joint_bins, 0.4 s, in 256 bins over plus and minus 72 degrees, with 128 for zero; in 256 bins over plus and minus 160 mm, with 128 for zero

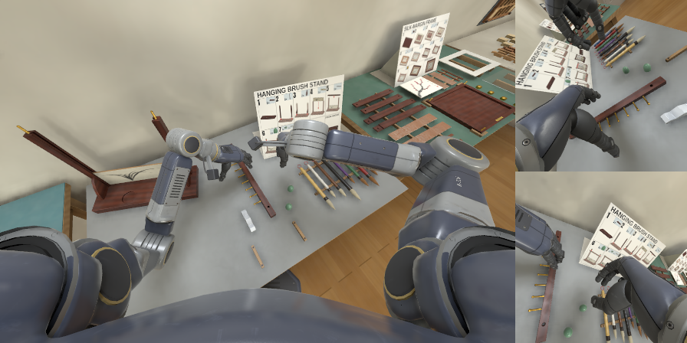R joints 35 77 -87 118 43 -93 79, 442 -81 220, -1 1 -100, 100 0 -1, 28, tips 15 25 125, 24 68 126, 6 68 126, -10 40 66, -22 39 60. L joints 31 26 -44 105 43 -92 -31, 443 79 140, 0 0 -100, -50 87 0, 96, tips 16 12 123, 21 -106 124, 4 -106 125, -13 -107 122, -28 -104 102. Torso joints 568. Base. Head 0 57. Camera 103 -1 675, 54 0 -84, 0 -100 0

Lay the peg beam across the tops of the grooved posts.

128 128 128 128 128 128 128 74 128 128 128 128 128 128 128 128 128 128 128 128 128 128 128 128 128 128 128 128 128 128 255 128 128 128 128 128 128 128 128 128 128 128 128 128 128 128 128 128 128 126 128 128
